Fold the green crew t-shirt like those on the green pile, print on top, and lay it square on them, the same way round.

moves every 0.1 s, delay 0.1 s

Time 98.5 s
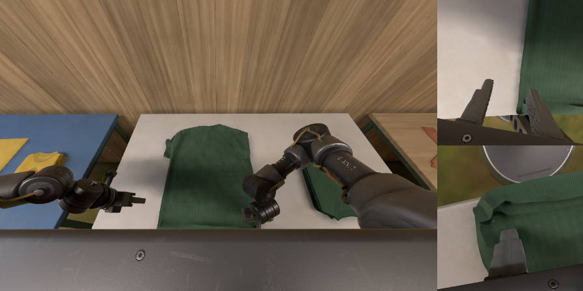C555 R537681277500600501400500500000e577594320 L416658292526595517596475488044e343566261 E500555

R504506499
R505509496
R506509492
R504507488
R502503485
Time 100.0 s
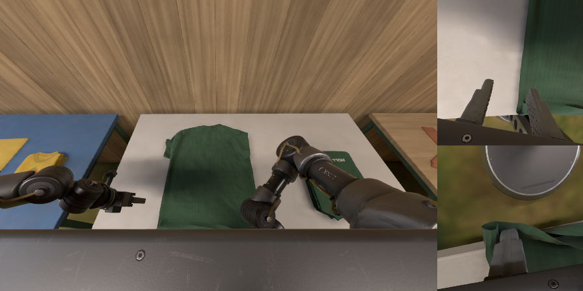C555 R539685260500600501400500501000e564604315 L416658292526595517596475488044e343566261 E500555

hold
hold
hold
R494500500500500501500
R487500500500500502500
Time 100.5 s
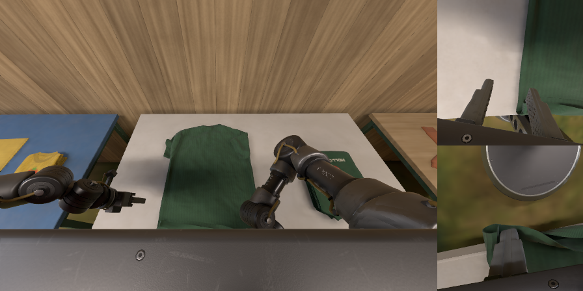C555 R538685260499600500400499501000e563604315 L416658292526595517596475488044e343566261 E500555

R477499500500500503500
R471499501500500504500
R468499501500500504500
R468499501500500504500
R467499501500500505500
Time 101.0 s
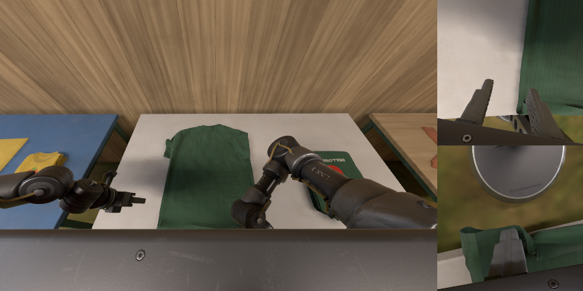C555 R525685260494600501400494501000e556604315 L416658292526595517596475488044e343566261 E500555

R467499501499500505500
R468499501500500505500e487499499
R468499501500500505500e486499499
R468499501500500506500
R467499501500500508500
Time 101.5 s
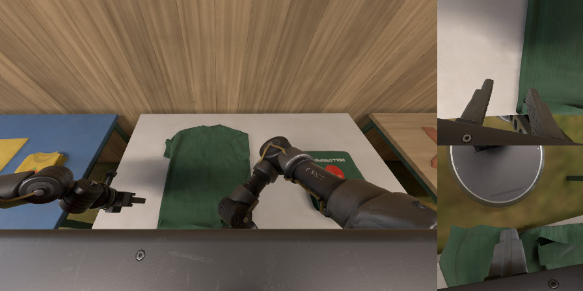C555 R508685261485599500401485501000e550604314 L416657292526595517596475488044e343566261 E500555

R467499501500500509500
R468499501500500510500
R468499500500500510500
R467498500500500510500
R466498501500500510500e504505496
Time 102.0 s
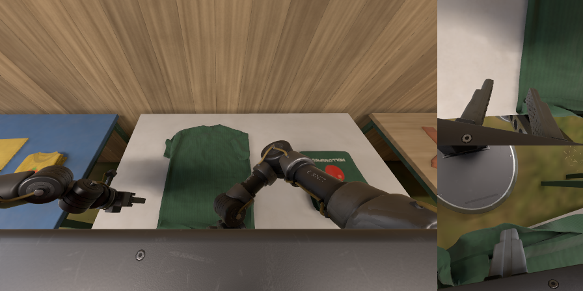C555 R491684262470595500405470500000e552607311 L416657292526595517596476488044e343566261 E500555

R467498501500500510500
R467498501500500510500
R468498501500500509500
R468498500500500508500
R468499500500500507500
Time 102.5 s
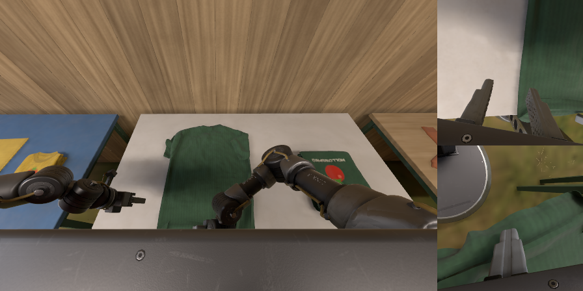C555 R475684262455590500410455500000e552610309 L416658292526595517596476488044e343566261 E500555

R468499500500500506500
R468499501500500506500e485501496
R468499500500500506500
R468499501500500506500
R468498500500500505500e489507489
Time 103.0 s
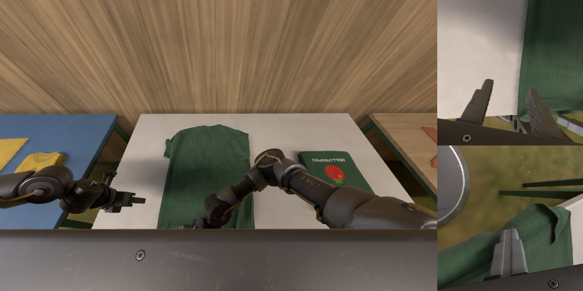C555 R459683263447585500415447500000e545612306 L416657292526595517596475488044e343566261 E500555

R468498501500500505500e492511486
R469499500500500505500
R468499500500500506500
R468499500500500506500e488507488
R469499501500500506500e491511484
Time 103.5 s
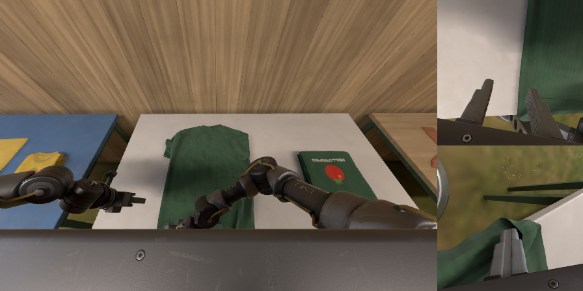C555 R442683263439579500421439500000e538616300 L416658292526595517596475488044e343566261 E500555

R475500501500500504500e492509486
R482499500500500503500e492504492
R490499500500500502500e495501497
Re499500500
hold
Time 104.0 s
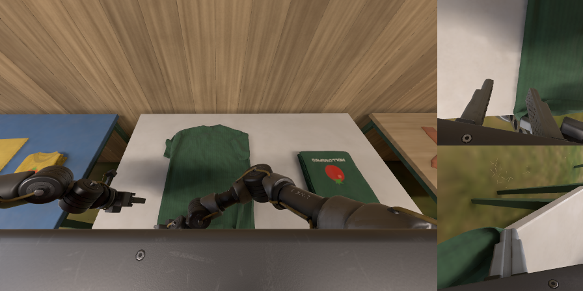C555 R434683264436577500423436500000e535618296 L416658292526595517596475488044e343566261 E500555

hold
hold
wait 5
R499502493497499501500
R498504487493498502500
R497506483491497503500
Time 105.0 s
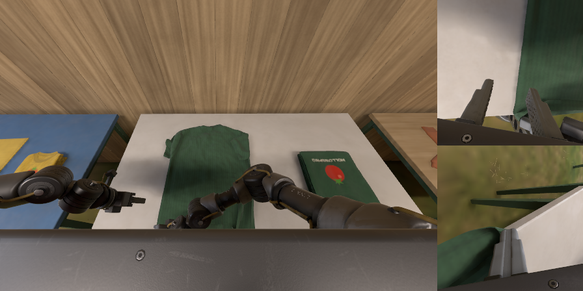C555 R434683262435576498424435501000e536619295 L416658292526595517596475488044e343566261 E500555

R498504485491497503500
R503494489494497502500
R511482495498499500500
R525472500501500497500
R537468504503501494500
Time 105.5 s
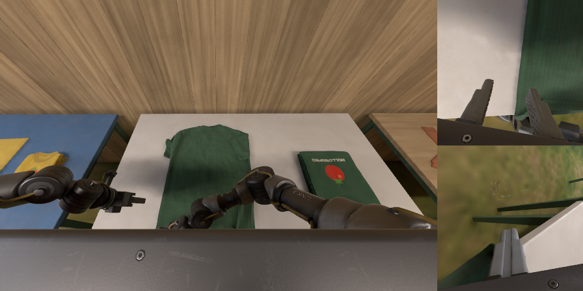C555 R436680257433574488426433505000e540619297 L416658292526595517596475488044e343566261 E500555

R545469509505501491500e514481525
R548473513506501489500e508478525
R550478517506501488500e504475525
R552485518506502488510e502475523
R555492516505501488507e500473521
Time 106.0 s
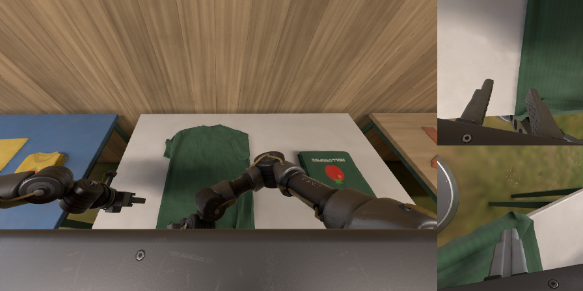C555 R459666262446584496416446502000e545608309 L416658292526595517596475488044e343566261 E500555

R557497513504501487512
R558501511502500487500e500470521
R559502510501500487515e501466522
R560503509500500487500e503463523
R560504508500500487508e503465519 L501500499
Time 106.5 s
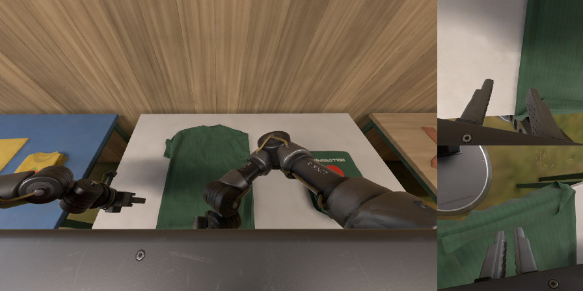C555 R487665267464593500407464500019e547594320 L416658292526595517596475488044e343566261 E500555

R560505508500500487500e509474515 L505504494498499501500
R560505508500500487507 L510509487496499503500
R560506506500500487500 L516516478493498504500
R560507506500500488507 L521520472492497505500
R559509505500500488500e519489507 L524522469491496506500
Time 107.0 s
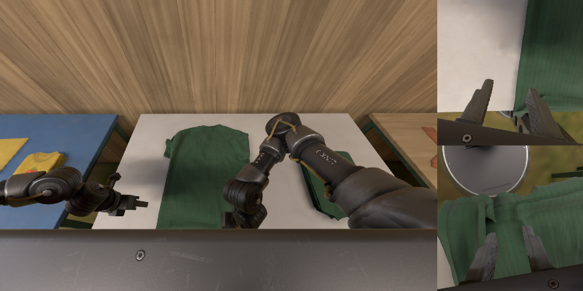C555 R517667271484599500401484500040e556586325 L420662286522597511597479492044e348574269 E500555

R557509504500500489503e518488506 L523521470491497506500
R547508503500500491500e518493503 L519518475492497505500
R535506501500500493500e519502500 L513514481494498504500
R519503500e510502499 L507507490
R507501500500500498500 L502503495
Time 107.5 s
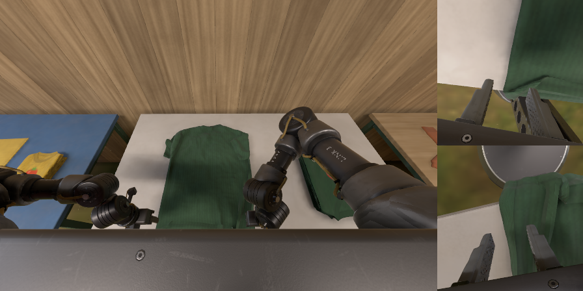C555 R540671272499600500400499501044e565584326 L429671273514599500599486499044e359588283 E500555

R500500500
hold
L500500501
hold
hold
